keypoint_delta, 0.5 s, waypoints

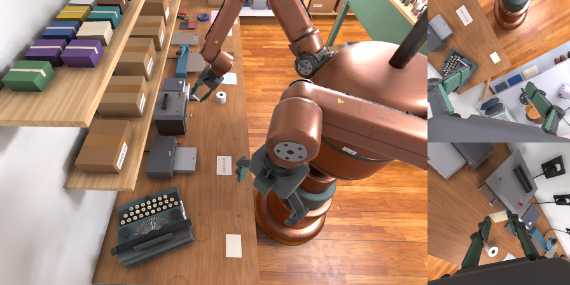R -81 805 876, -44 87 21, -76 -49 43, 44. L 121 541 215, 0 100 0, 69 0 -73, 138. Camera 1042, 0 81 58, 100 0 0

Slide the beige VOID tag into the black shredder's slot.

R449454529444478443495500490 L500500500
